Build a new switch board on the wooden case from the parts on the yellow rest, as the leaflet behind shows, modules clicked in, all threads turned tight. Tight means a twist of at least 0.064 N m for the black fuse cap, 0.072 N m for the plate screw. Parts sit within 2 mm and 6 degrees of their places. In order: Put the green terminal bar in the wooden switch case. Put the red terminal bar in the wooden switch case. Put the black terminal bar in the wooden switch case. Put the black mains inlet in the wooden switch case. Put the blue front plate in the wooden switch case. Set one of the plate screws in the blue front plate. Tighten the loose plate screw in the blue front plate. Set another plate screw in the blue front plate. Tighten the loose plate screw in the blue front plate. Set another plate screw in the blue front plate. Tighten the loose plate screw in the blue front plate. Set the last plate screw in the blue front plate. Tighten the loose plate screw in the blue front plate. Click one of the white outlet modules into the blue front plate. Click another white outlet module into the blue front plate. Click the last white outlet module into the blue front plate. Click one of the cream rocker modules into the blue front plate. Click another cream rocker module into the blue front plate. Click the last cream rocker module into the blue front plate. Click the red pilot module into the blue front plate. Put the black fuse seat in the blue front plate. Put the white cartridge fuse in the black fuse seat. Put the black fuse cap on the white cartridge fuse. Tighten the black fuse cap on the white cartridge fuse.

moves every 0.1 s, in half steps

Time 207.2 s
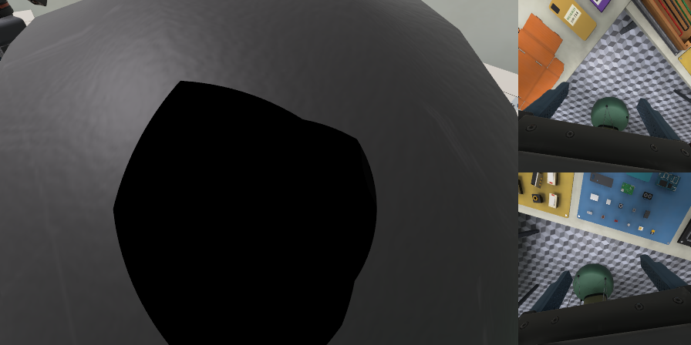C542 R499566259500600500581500441110e527527136 L400558369500600500581500441110e276520347

R499496499 L499498499
L486498491
L471500477
R496498498 L447502462
L426506445
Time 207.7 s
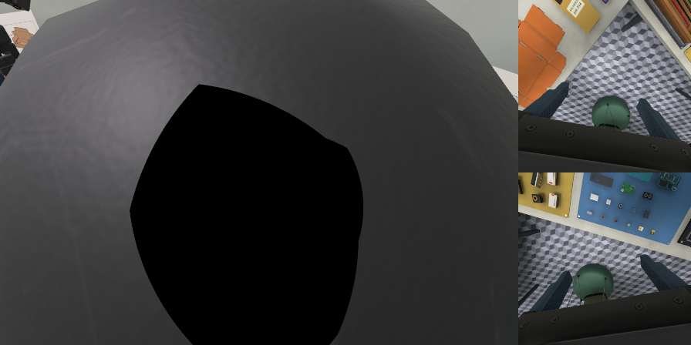C542 R500566259500600500581500441110e527527136 L393558363500600500581500441110e270521346

L410508433
L398508423e409508477
L395508420
L392508417
L392510417
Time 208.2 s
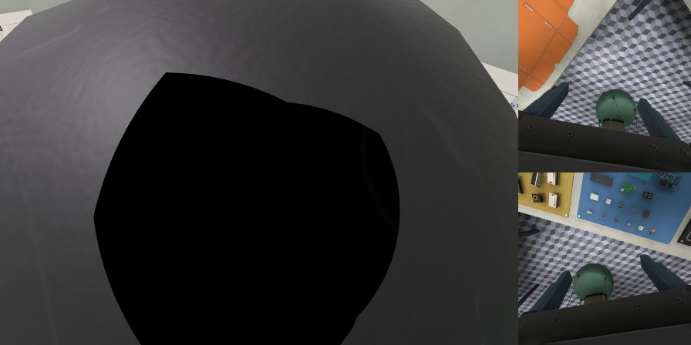C542 R499566259500600500581500441110e527527136 L370561346500600501581500441110e244523339

L391510415
L399508421e409508456
L407508427e413504455
L426506442
L447504456
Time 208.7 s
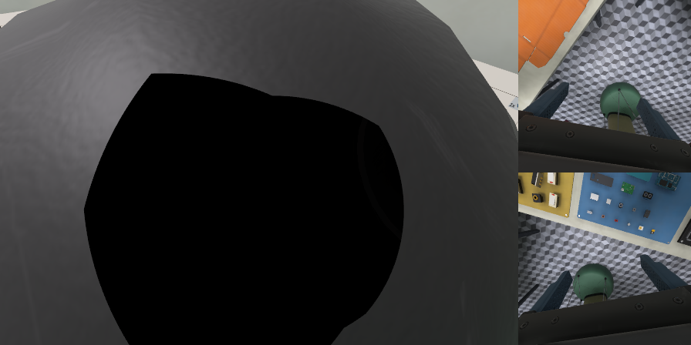C542 R499566259500600500581500441110e527527136 L344564326500600500581500441110e220525327

L469500474
L488498489
hold
hold
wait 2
L499496496
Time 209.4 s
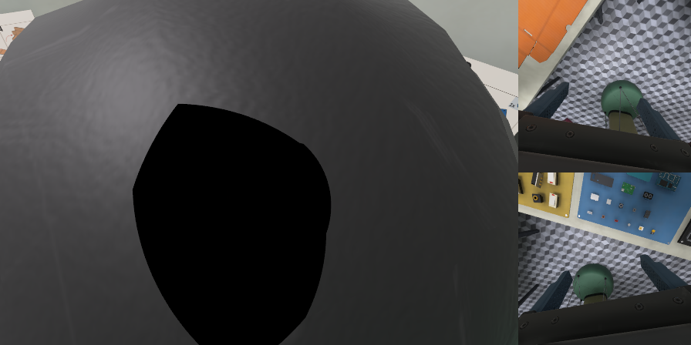C542 R499566259500600500581500441110e527527137 L341564324500600500581500441110e216526324

L497494494
hold
hold
hold
hold
B503502498
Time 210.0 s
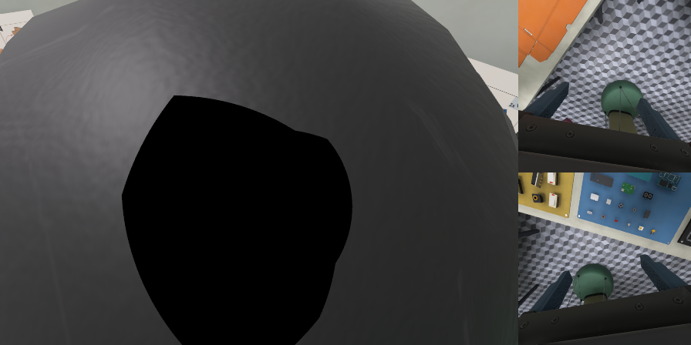C542 R499566259500600500581500441110e527527137 L341564324500600500581500441110e216526324

B507504494
B511505491
B515507489
B518510486
B522511482
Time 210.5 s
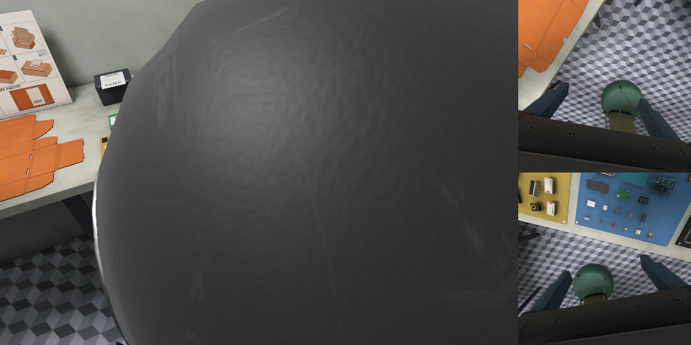C542 R505567260500600500578500438110e527527137 L349564331500600500578500438110e223526335

B526513479
B528514478
B531516475
B534517473
B537518471
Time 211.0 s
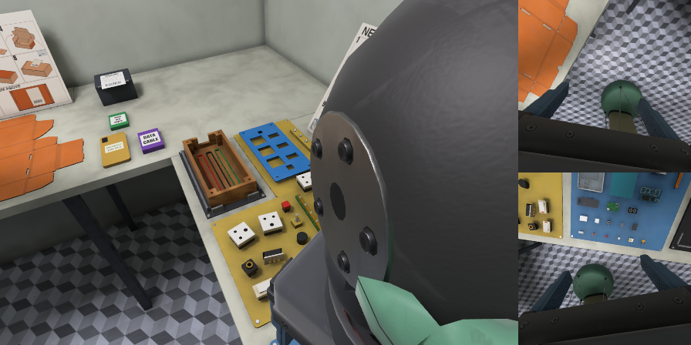C542 R516566262500600500572500431110e527527137 L367564346500600500573500431110e241526360

B538519470
B540520468
B541520467
B542520467
B542521467
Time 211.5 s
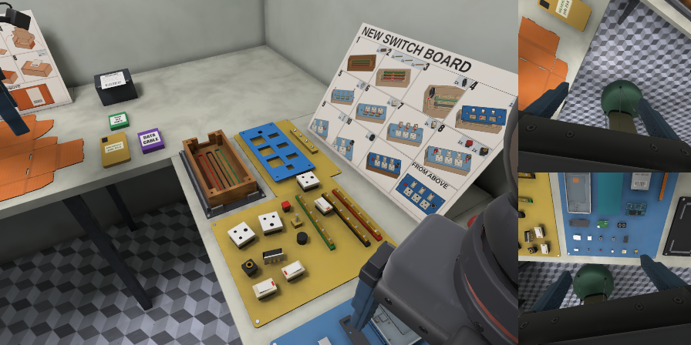C542 R530566263500600500564500423110e527527138 L392564364500600500564500423110e268526392

B543521466
B542521467
B540520469
B541520468
B539519469
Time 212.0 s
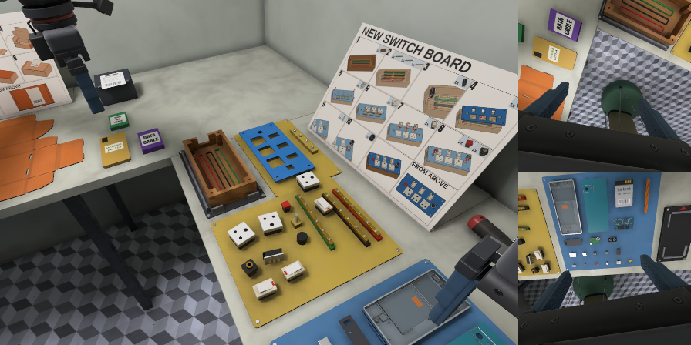C542 R545566263500600500555500416110e528527138 L420564379500600500555500416110e300526421

B537518471
B535517472
B532516474
B528515477
B526514479
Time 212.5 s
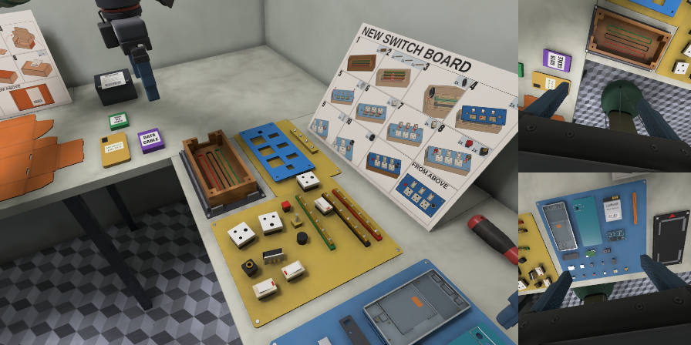C542 R557566261500600500546500411110e528527138 L443564388500600500547500412110e328526442

B523512482
B520509485
B516507487
B512506490
B507504494
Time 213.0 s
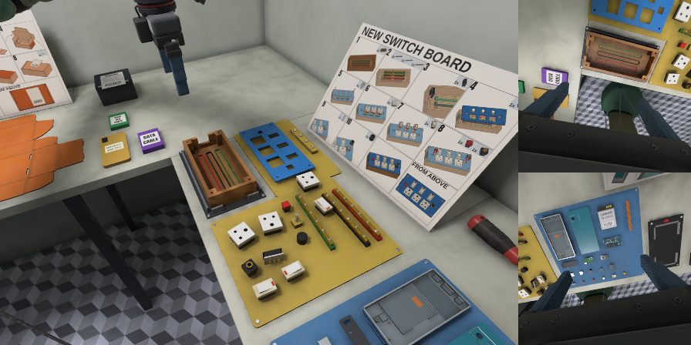C542 R563567259500600500542500409110e528527138 L455564392500600500543500410110e345526452

hold
hold
hold
hold
hold
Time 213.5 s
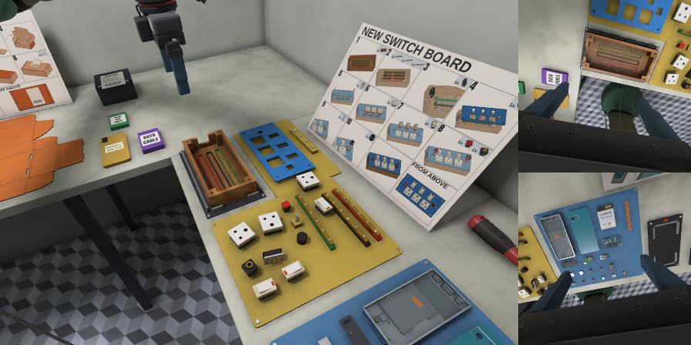C542 R563566259500600500542500409110e528527138 L456564392500600500542500409110e347526453

hold
hold
hold
L513506487500490500460
L532516475500478500460
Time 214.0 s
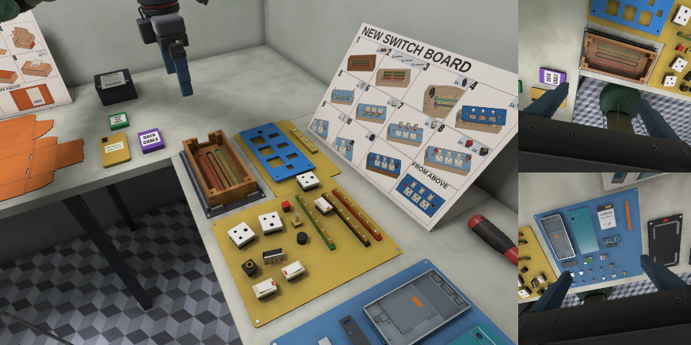C542 R563566259500600500542500409110e528527138 L457564391500600500545500411110e348526453

L554530459500466500460
L573540447501454498460
L588550435501444498460e632510497
L597556428500436500460e642512492
L600558425500432500460e650516482
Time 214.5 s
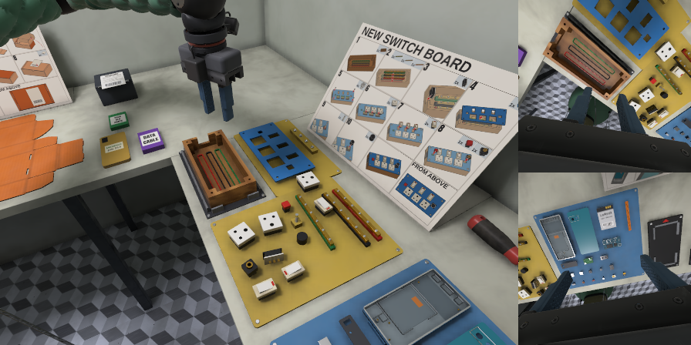C542 R564566259500600500542500409110e528527139 L477576378500600500578500438041e376528453

L600558425501432498474
L603558423501432498500
L600560425501432498500
L600562425501434498500e635534452
L597562428499436497500e624534448
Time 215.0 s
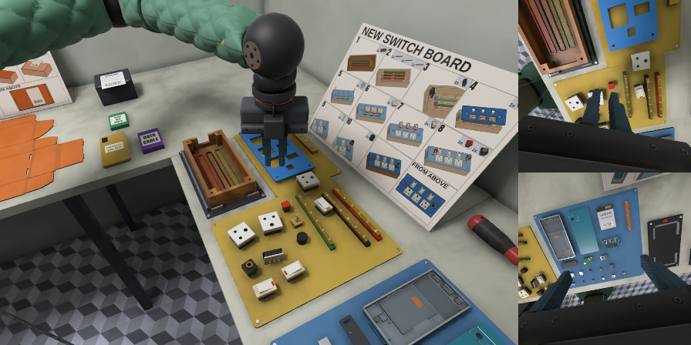C542 R564566259500600500542500409110e528527138 L503592358499600500600501494015e411534444

L585562438499444497500
L570560450501452498500
L553562463501462498500
L540564471499472497500
L522560486499484497500
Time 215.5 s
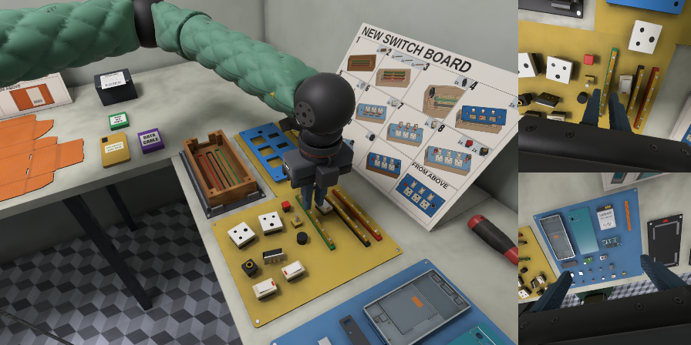C542 R564567259500600500542500409110e528527138 L521609345499600500594501533015e431544434

L508550494
L500528500501498498500
hold
hold
hold
hold
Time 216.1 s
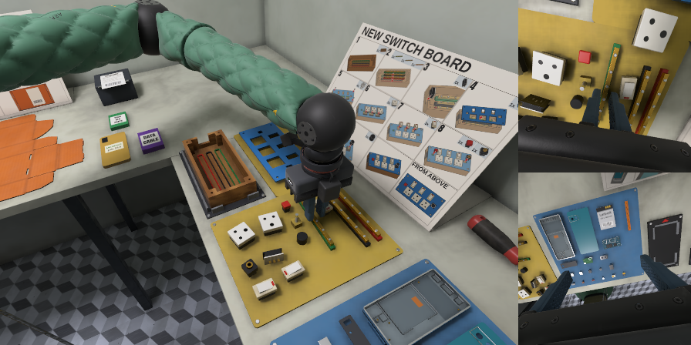C542 R563566259500600500542500409110e528527138 L522617344500600500593500536015e432548432

hold
L499498504
L498498506
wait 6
L498500499
L496504499
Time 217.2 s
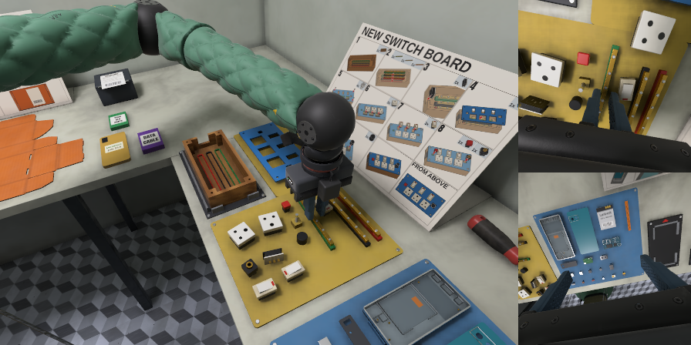C542 R564566259500600500542500409110e528527138 L522617345500600500593500536015e432548432

L496510499
L497514501
L497510501
L497502501500502500485
hold
